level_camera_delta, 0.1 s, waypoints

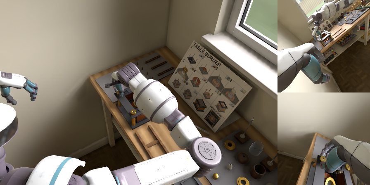R -103 967 865, -1 100 -1, -32 0 95, 17, tips 20 39 153, 34 78 155, 8 74 154. L -520 845 712, 1 100 1, -93 1 -36, 58, tips 21 -19 153, 30 -97 154, 6 -97 155. Base. Camera 1100, 0 75 66, 100 0 0

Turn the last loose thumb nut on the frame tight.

R497500500501547499485t503510498i499494498m501499500 L499500500500499500499t500500500i501500500m500500499 B500500500
